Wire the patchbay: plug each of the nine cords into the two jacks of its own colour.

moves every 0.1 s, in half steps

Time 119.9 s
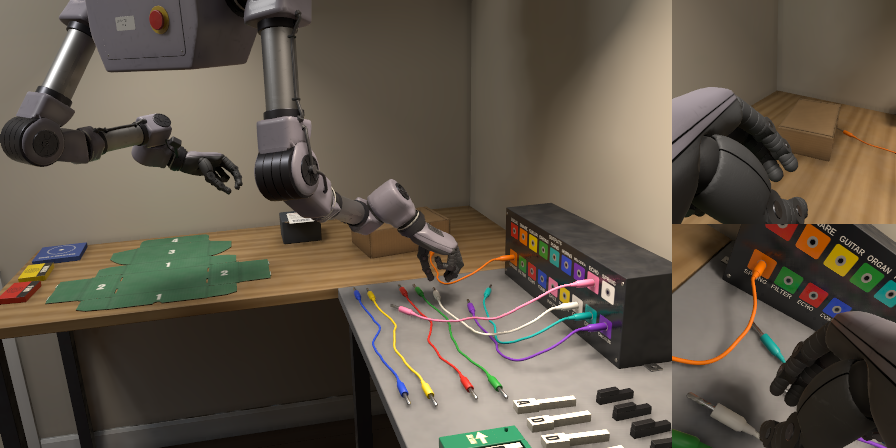C517 R550630570502600509600498503022t515529624i522566626m505565625r489540566l473537559e475554507 L428586627562575475443521421022t515472624i522435625m505434625r489460566l473462559e346540550

R501416492
R500402483
R500402475
R500428470
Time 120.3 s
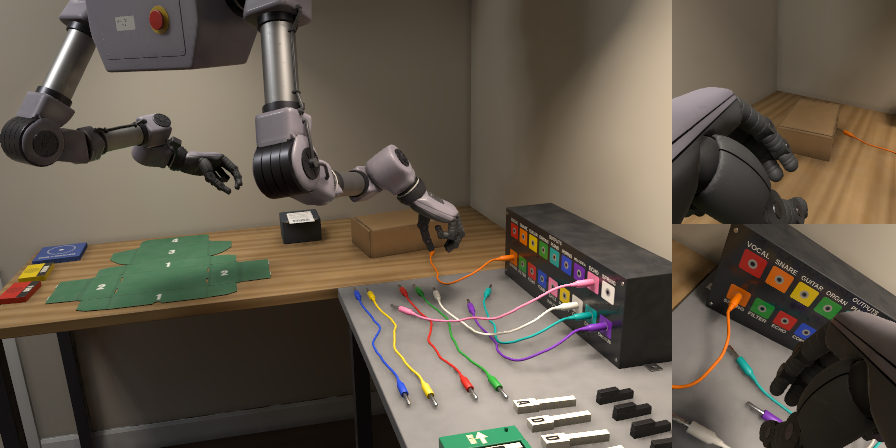C517 R550611566502600509600498503022t515529624i522566626m505565625r489540566l473537559e476550497 L428586627562575475443521421022t515472624i522435625m505434625r489460566l473462559e346540550

R501462473
R501490479
R502504488
R499508496
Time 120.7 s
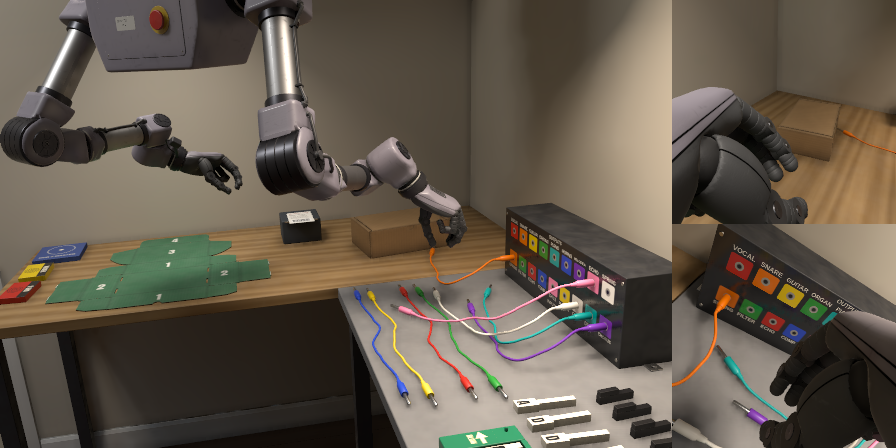C517 R550608562502600509600498503022t515529624i522566626m505565625r489540566l473537559e478547491 L428586627562575475443521421022t515472624i522435625m505434625r489460566l473462559e346540550

hold
hold
hold
R500498506
R499502515
